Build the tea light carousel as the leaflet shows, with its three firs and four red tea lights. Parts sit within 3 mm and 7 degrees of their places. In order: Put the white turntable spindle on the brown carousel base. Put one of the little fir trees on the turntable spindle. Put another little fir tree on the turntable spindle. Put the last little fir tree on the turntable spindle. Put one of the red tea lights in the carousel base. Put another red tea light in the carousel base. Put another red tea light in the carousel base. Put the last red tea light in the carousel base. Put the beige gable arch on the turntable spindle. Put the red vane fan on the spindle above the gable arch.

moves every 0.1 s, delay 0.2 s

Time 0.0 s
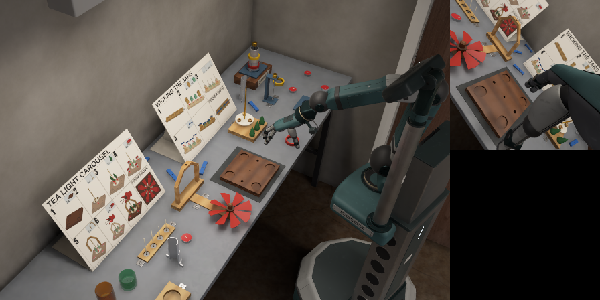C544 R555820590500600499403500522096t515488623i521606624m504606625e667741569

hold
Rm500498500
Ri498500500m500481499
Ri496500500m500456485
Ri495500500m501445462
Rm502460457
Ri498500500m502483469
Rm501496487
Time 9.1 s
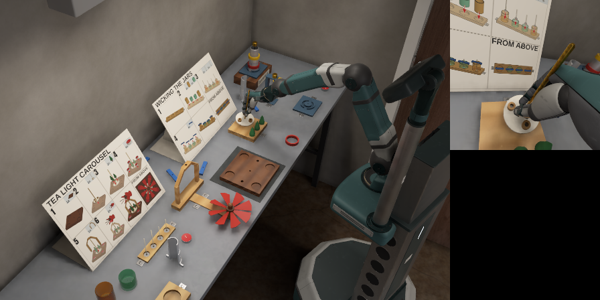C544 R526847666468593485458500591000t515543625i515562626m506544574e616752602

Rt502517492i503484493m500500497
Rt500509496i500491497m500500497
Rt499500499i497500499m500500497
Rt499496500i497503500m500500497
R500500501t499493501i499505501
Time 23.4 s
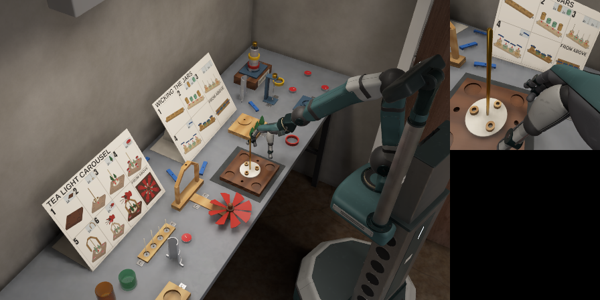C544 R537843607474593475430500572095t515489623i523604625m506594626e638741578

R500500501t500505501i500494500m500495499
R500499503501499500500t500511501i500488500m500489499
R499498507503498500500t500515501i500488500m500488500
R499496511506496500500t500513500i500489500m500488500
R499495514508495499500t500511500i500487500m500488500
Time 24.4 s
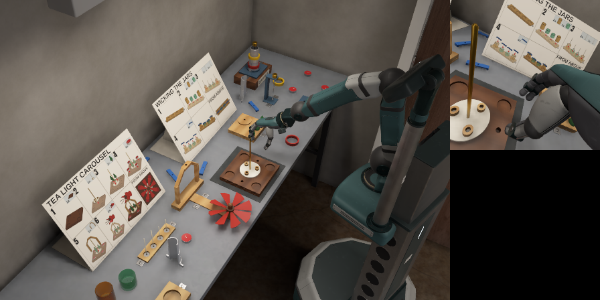C544 R536841616478597488423490563047t515515625i523576625m506578625e637741579

R498498519510493498500i500499500m500499500
R498499519510494497500t500509498i500496499m500495499
R499500519509494497500t500503500i500498500m500499500
R499501518509494497500t500509498i500495499m500496499
R499503519510493496500t500498501i500501501m500502501
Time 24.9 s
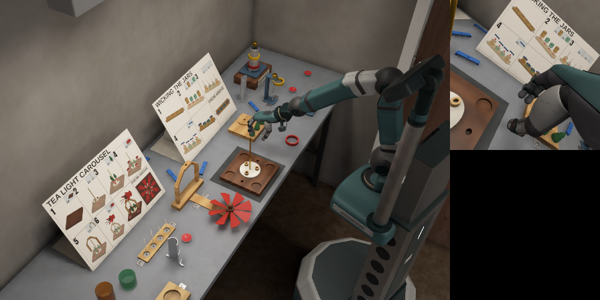C544 R535840625482598501416484552037t515520624i523573625m506572625e635741581

R498504520510493495500
R498506521509493495500
R498508521508494495500t500498500m500501500
R498510521508494495500
R498511521507494494500
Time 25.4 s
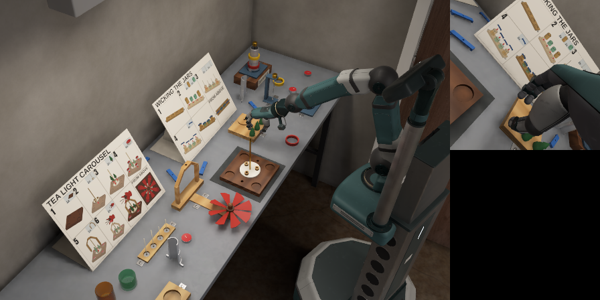C544 R535841635489598516409484538036t515522625i523572626m506573626e631743584

R499512520506495494500
R499510515505496496500
R500507510503497497500
R500503505
hold
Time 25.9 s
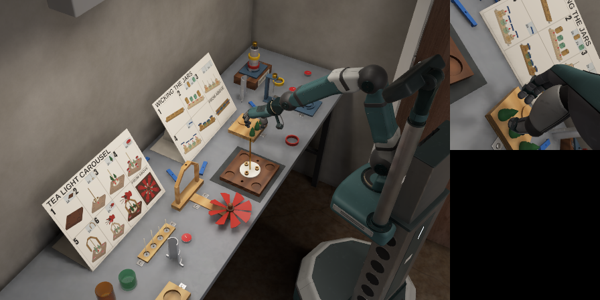C544 R534847646497596527404489527037t515521624i523572626m506573625e624746590

hold
hold
R499508502
R497517503
R497523504
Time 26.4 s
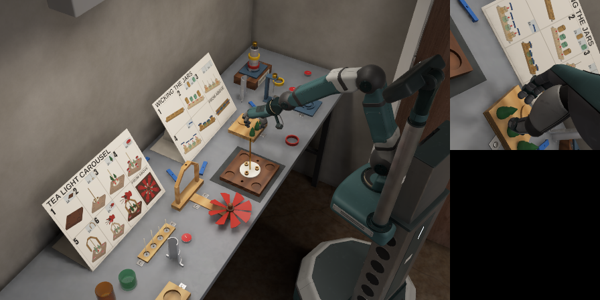C544 R534848647498596528404490527037t515521624i523572626m506573625e623746590

R497524504
R499521504500501500500
R499516504
R500509502
R500503501
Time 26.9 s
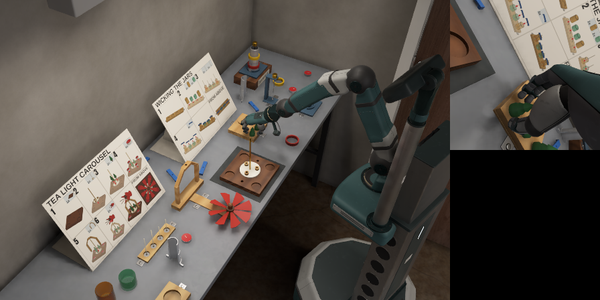C544 R533859649498596527404490527037t515521624i523572626m506573625e617750595

hold
hold
Rt500505500i500493500m500495500
hold
Rt500505500i500493499m500495500
Rt500504500i500493499m500495500
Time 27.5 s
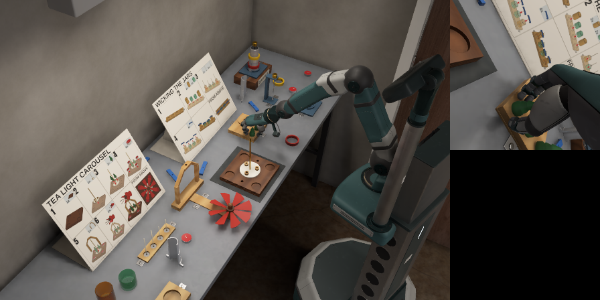C544 R533861649498596528404490528029t515524624i523567626m506569625e615751596

Rt500504500i500494500m500495500
Rt500504500m500495500
Rt500499500i500501500m500495500
Rm500495500
Rt500504499i500496499m500499499
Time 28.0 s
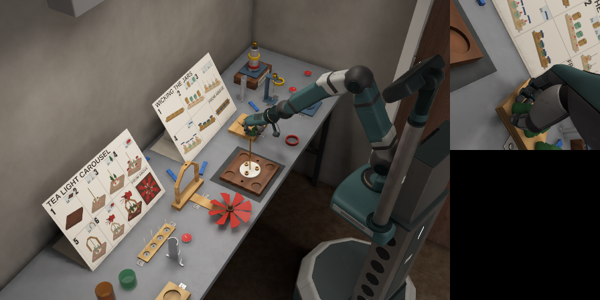C544 R533860649498596528404490528020t515528625i524562626m506563626e615751596

Rt500509498i500493499m500498498
Rt500507499i500494499
Rt501507499m500497499
Rt501507499m500496499
Ri498494498
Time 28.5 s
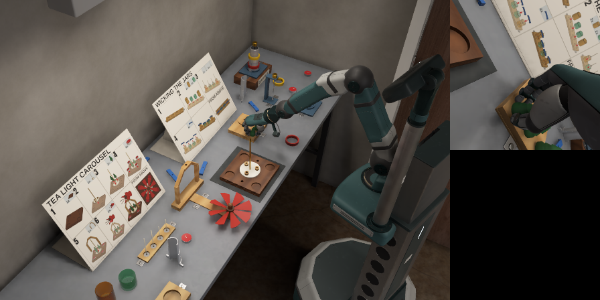C544 R532860649498596528404490528018t515529624i525561626m506562625e615751596

Rt501508498
R500499500
R500493500m500497499
R501485499
R506480495
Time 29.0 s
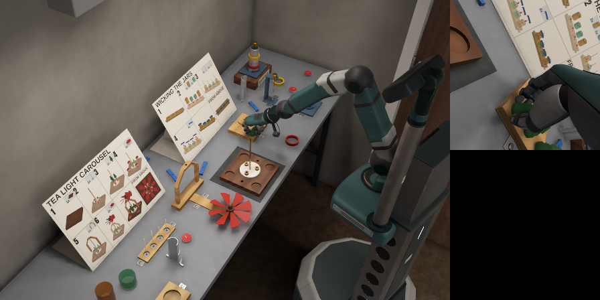C544 R532860649498596528404490528017t515529624i524561626m506561625e616750596

R513479489t502509498
R522480481500499500500
R530482473500498500500i499493498
R531486466500497500500
R527489461500496500500t501510498
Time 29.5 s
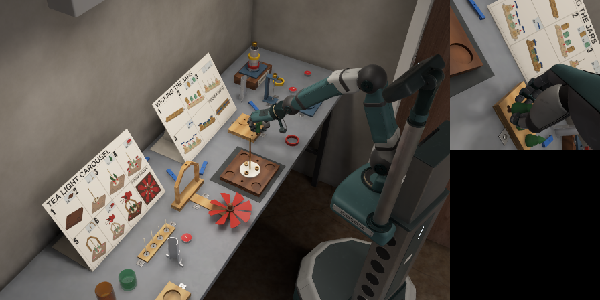C544 R541849642497596528404490526017t515529624i524561626m506561625e628744587

R520492456500493499500t501511497
R513494453500491499500
R506496450499490499500
R500497449499489499500
R496498448499487500500
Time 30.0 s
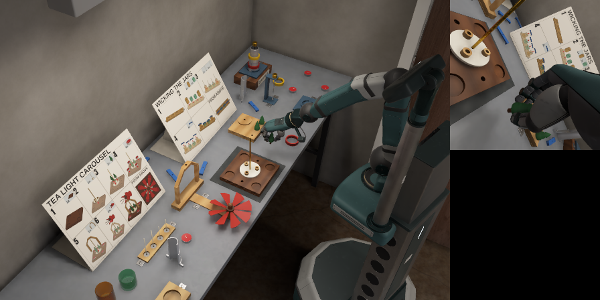C544 R550845619494596528401490513017t515530624i524561626m506561625e644740576

R493499448499487500500
R487501448499486500500
R481503451499487500500
R471505460499489500500
R463507471499492500500
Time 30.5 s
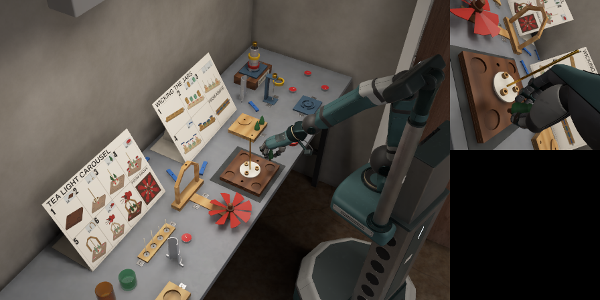C544 R547845597488596526401490492017t515530624i524561626m506561625e648740574

R459509485
R460509497t502510497i498492497
R469507503
R479505505
R489503503
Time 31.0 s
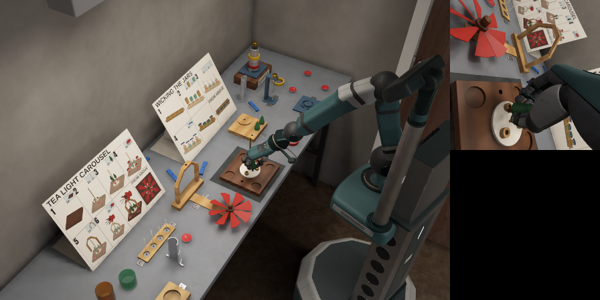C544 R528849589487596524402491484017t515529624i524561626m506561625e631742576

R496501501500500501500
hold
hold
hold
hold
